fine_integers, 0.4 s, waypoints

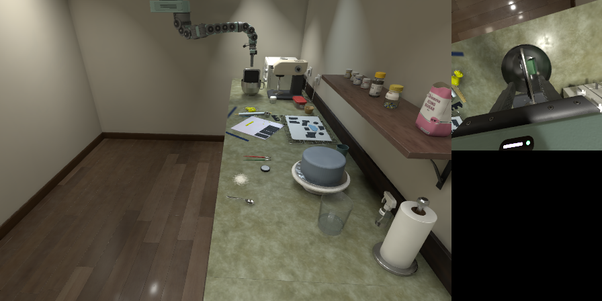R 764 5 1205, 0 -8 -100, 1 100 -8, 56. Base. Camera 637 -2578 1727, -4 86 -50, 100 5 0
76353,501,120464,86,31377,-1232,5555,0,0,0

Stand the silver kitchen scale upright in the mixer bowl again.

76385,571,120999,107,31432,-1192,5555,-4,-1,-1
